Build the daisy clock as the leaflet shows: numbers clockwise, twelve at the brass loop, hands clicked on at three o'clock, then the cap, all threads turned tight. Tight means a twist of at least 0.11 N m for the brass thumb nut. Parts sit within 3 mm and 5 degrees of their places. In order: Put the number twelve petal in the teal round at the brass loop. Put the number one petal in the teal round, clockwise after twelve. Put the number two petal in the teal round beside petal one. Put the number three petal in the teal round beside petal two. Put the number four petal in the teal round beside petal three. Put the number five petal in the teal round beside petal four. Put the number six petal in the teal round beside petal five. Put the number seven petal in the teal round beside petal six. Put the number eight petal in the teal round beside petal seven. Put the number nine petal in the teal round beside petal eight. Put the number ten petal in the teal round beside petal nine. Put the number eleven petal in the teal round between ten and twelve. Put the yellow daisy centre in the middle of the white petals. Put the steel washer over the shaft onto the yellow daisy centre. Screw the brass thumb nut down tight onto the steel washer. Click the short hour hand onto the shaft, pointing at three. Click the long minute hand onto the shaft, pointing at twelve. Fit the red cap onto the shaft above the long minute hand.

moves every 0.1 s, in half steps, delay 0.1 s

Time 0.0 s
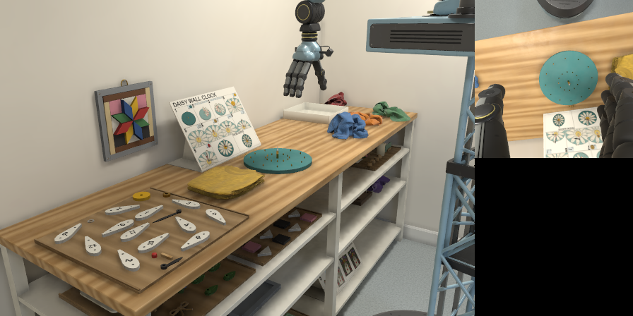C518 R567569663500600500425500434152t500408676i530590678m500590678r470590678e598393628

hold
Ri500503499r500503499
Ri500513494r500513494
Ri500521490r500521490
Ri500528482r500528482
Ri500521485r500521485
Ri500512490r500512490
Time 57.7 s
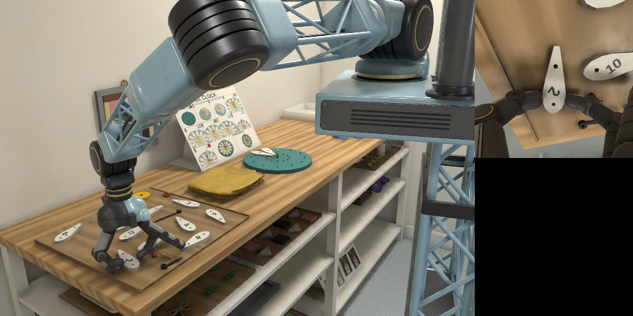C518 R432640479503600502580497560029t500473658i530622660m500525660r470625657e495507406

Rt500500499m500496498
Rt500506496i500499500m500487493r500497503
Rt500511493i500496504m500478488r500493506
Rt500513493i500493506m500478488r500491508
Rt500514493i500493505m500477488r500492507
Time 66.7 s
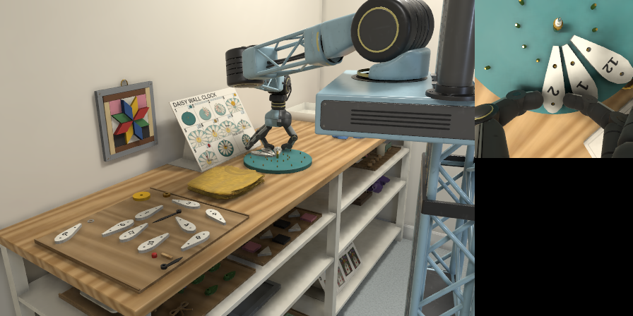C518 R540638692498600500400498510028t500472658i530626656m500524661r470624657e505538586

Rt500498500m500503500
Rr500501500
R500496500
R500482500e498498500
R497462496e489484496
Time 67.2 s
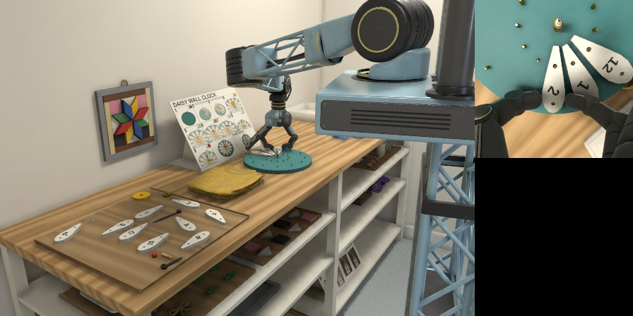C518 R540637692498600500400498510033t500471658i530626656m500527661r470625657e505538586

R491434484500496500500e473468487
R479416465500490500500t500501500i500499501e453456471
R458428433500484500500e429464439
R440454404498480500500e415476413
R430480385498476500500e412488395
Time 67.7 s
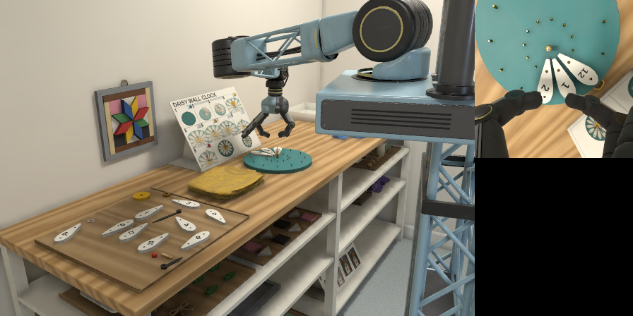C518 R532621679498600500400498500032t500471658i530625657m500527661r470625657e491530574

R428492382498474498500e419496390
R427500380498470498500e427500388
R427502380498468498500e434500385
R427502380498466500500e442502383
R427502380498466500500e447498378
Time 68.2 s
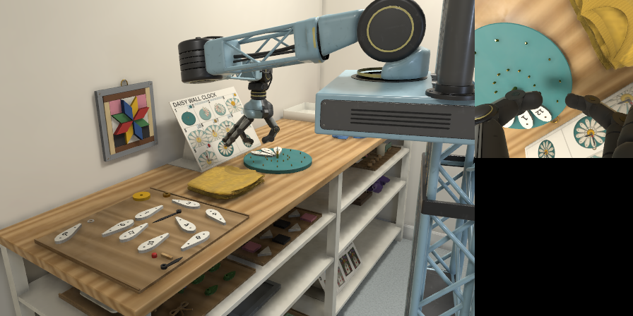C518 R515619652497600500403498476032t500471658i530625657m500527661r470625657e475529550

R427502380498466498500e455500378
R427502380498464498500e464502379
R429502380496464499500e469498374
R429502382498464500500e477500374
R427500382498464500500e483496373
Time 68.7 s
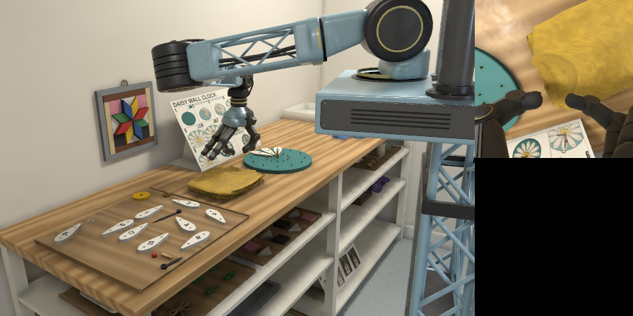C518 R497620622498600499415497448032t500471658i530625657m500527661r470625657e464529518

R427500382498466500500e489494376
R427500382498468500500e496490376
R429500382498468498500e504494375
R429500382498470498500e510492376
R429502382498472500500e515490383
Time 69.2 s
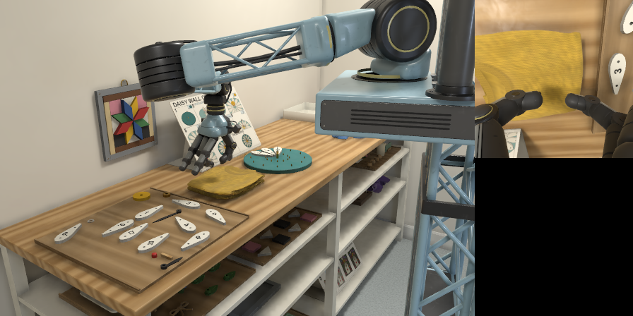C518 R478619592498600498434497425032t500471658i530625657m500527661r470625657e461528484

R428506384498476500500e522492384
R433514389498478500500e526500395
R443540407498482500500e525512420
R460560434498488500500e520524449
R479558467498494500500e512528479
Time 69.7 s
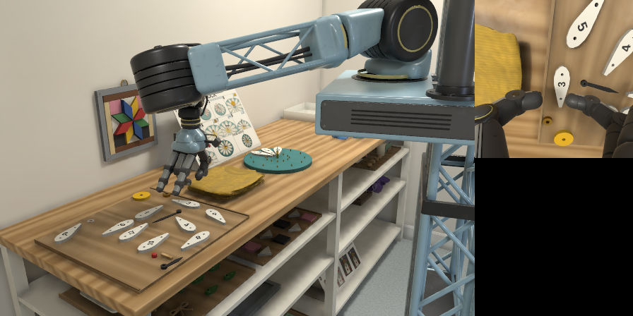C518 R461627563499600497451497413032t500471658i530625657m500527661r470625657e468529453

R494542489
R500522498
hold
hold
hold
R500500502
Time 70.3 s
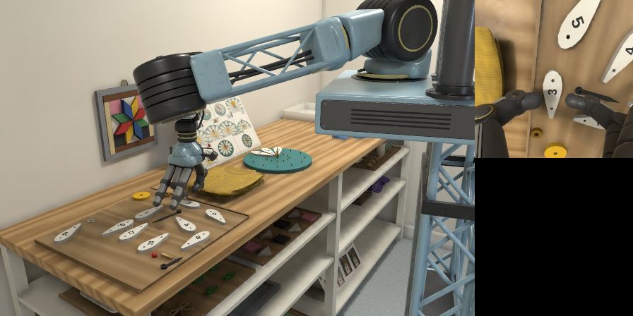C518 R460632562498600497452496413032t500472658i530625657m500527661r470625657e469532453

hold
R500500502
R501500504
hold
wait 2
R502510498t500498500m500502499
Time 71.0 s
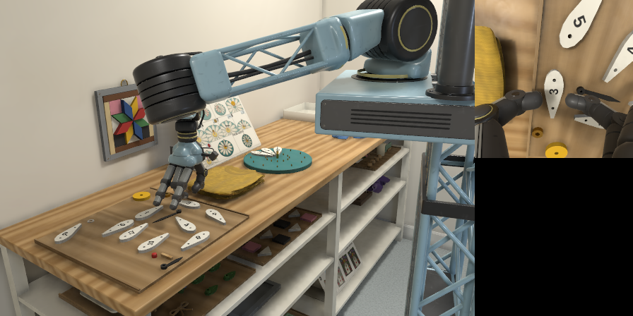C518 R460633562498600497452496413032t500472658i530625657m500527661r470625657e469532453

R501522496t500497500
R501530496
R502532498m500501500e505522497
R502528500
R500520500
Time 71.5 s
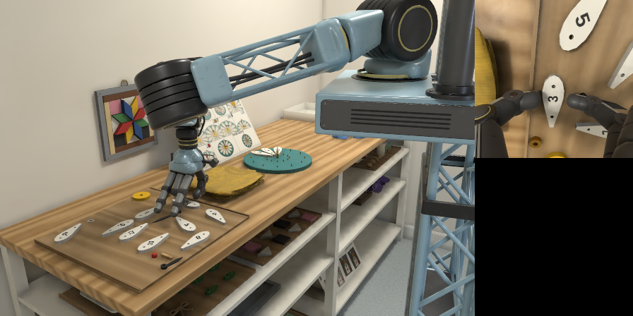C518 R460639562499600497452496413037t500469658i530625657m500529660r470625657e469535453

hold
hold
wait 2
Rt500503500m500499500
Rt500506500m500495500
hold
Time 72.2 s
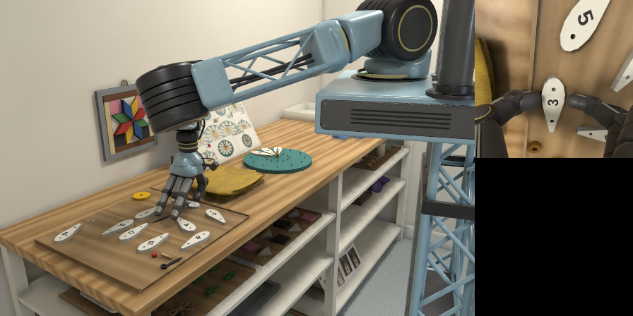C518 R460640562498600497452496413034t500471658i530625657m500528660r470625657e470536454

Rm500495500
Rt500503500m500495500
Rt500500499m500496498
Rt500506497i500496504m500487494r500497503
Rt500511493i500493506m500479488r500493506
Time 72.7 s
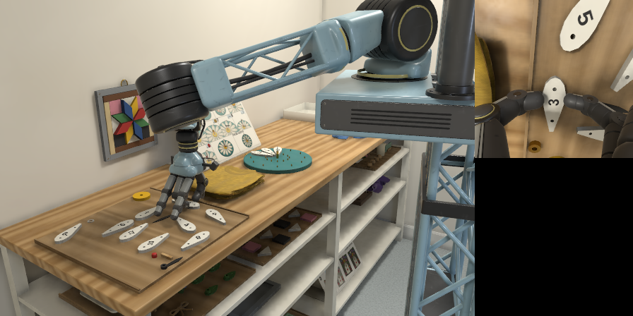C518 R460640562498600497452496413028t500473658i530624657m500524660r470624657e470536454

Rt500513493i500493506m500478488r500491508
Rt500514493i500492506m500477488r500492507
R502498500i500492506m500478489r500492506
R502496500t500513494i500492506r500492506
R500492500i500492505m500480490r500494504
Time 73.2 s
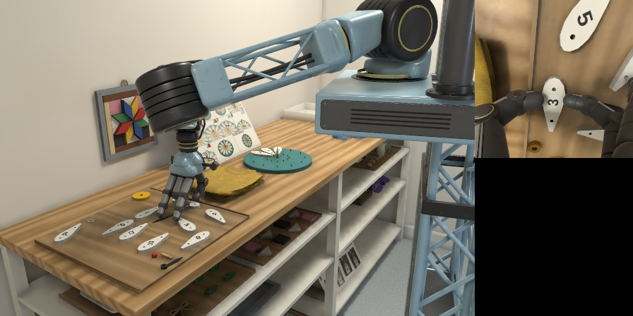C518 R460640561498600497452496413027t500473658i530615665m500524660r470613667e470536454

R500486502t500512494i500492505m500481491r500494504
R500472502502502500500t500511494i500492505m500483492r500497502
R505444507502512500500i500492505r500497502e495468495
R513420516500528500500t500510495i500492505m500484493e489452506
R533418544500552500500i500494503m500485493e480448535
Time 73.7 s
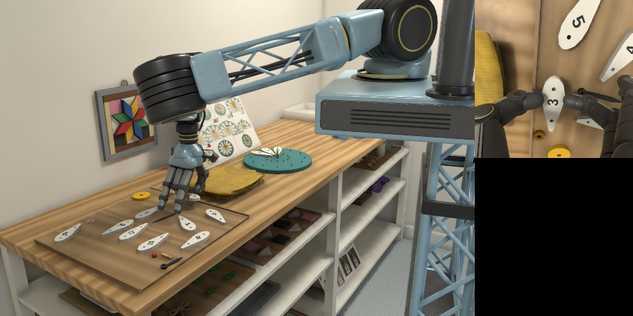C518 R461629563498600497444497417027t500473659i530602673m500523660r470606671e468529453

R551434573500572500500e473448567
R565462589498584500500e471462587
R565484589498586500500t500509495i500498501m500486494e475478591
R562498584500586498500e482488591
R556500578500586498500i500497501e486490582
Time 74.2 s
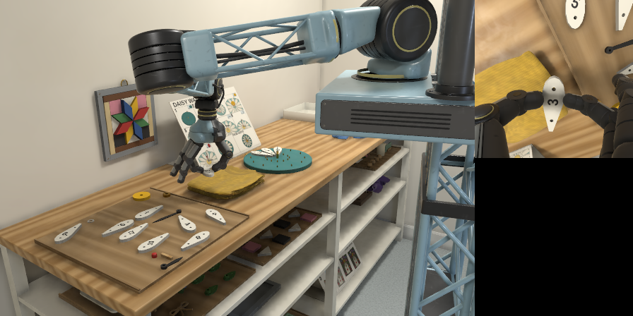C518 R476620583496600499403496475027t500473658i530598675m500523660r470606672e462520474

R554500577500588500500e489486586
R554498575500588500500e491488579
R553500571502586500500i500499500e495486576
R550498567502586498500e499488576
R550500566500586500500e501490577
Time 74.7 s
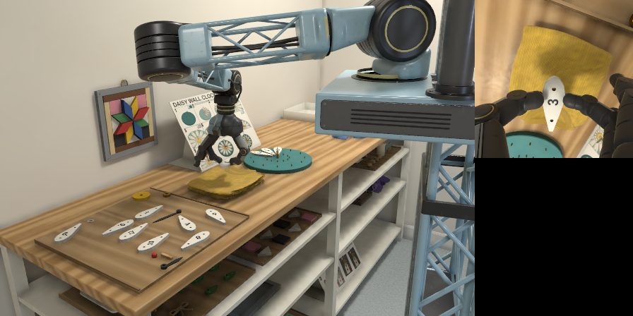C518 R489620601496600502410496544027t500473658i530595676m500523660r470606672e460518491

R548500566500586500500e503490575
R548500566500586500500e504488573
R545498564500586500500e509492574
R545498564502588500500e510492571
R545500564502588500500e512492571
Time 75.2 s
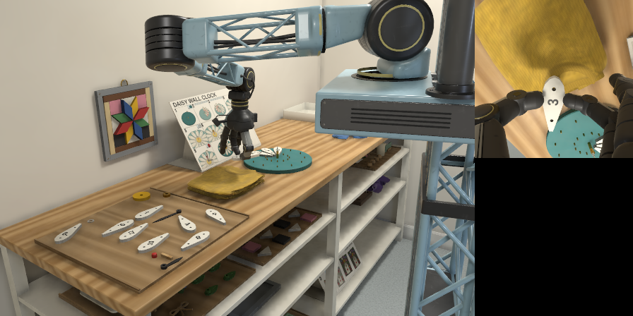C518 R501620618498600503467497594027t500473658i530595676m500523660r470606672e461515511

R545500564500586500500e514494573
R546496566500586500500e520498578
R548500568500586500500e521500575
R548500568502588500500e523500573
R548498568502588500500e527502576
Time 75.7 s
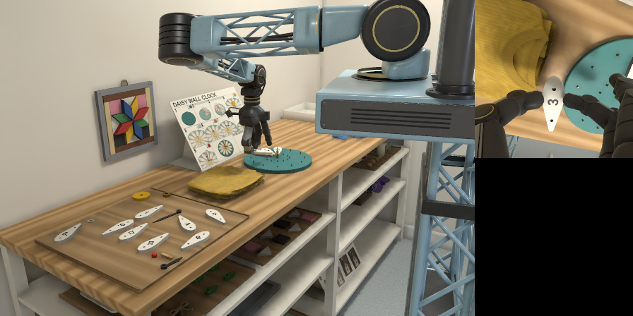C518 R513620635501600503544497590027t500473658i530595676m500523661r470606672e465514531

R550498567500586500500e529502574
R553500571500586500500e534506577
R553502573500586500500e538510578
R554498577502586500500e545508585
R559498580502586500500e550502586
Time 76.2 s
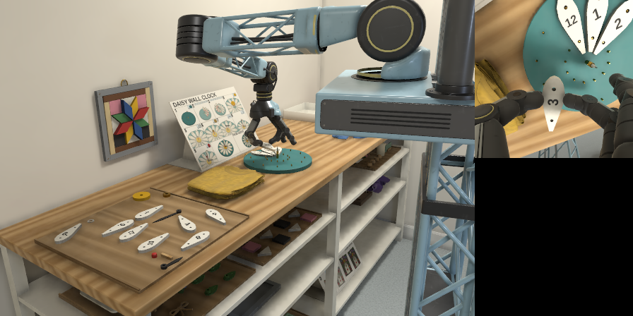C518 R526620653503600501594497533027t500473658i530595676m500524661r470606672e474515551

R562500584502586500500e556508589
R565500589500584502500e565510591
R568502597500580502500e576516595
R573512602502576500500e584522595
R564536587502554500500e579534578
